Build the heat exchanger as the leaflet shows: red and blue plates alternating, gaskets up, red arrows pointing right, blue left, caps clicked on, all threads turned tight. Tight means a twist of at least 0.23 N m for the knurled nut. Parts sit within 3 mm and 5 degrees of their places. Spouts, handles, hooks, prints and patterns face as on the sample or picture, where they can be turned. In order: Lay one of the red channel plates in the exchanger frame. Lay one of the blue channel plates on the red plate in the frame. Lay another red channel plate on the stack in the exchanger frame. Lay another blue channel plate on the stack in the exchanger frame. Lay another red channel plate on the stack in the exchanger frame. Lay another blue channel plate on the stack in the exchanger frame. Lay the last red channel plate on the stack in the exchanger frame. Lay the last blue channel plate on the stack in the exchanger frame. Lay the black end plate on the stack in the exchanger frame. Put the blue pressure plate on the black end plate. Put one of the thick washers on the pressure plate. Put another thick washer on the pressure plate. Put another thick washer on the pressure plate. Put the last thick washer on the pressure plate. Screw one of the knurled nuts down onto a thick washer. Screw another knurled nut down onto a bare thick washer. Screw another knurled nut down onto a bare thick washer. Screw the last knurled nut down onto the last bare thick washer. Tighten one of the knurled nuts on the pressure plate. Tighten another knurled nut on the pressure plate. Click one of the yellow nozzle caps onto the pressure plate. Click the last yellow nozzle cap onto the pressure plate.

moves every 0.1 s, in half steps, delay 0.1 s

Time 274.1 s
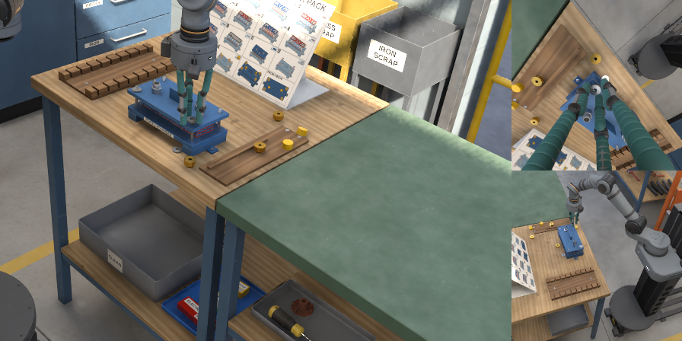C534 R482708610500600501431501428026e430606612

R499504498498496501500
R499504498498492501500
R498504499500496500500
R496504499500504500500
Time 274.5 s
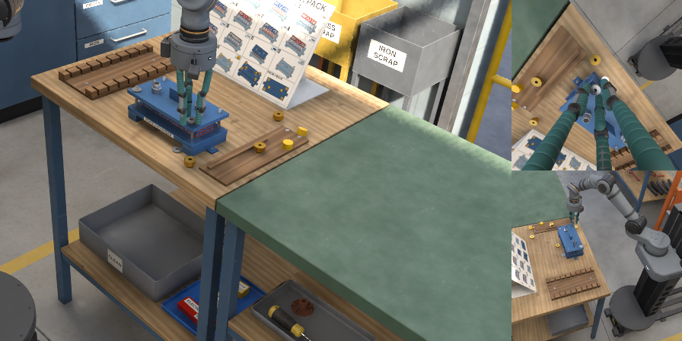C534 R481708610500600500432500427026e430606612

R498504501499508502500
R499504502499504502500
R499504504500496500500
R501504504500492500500
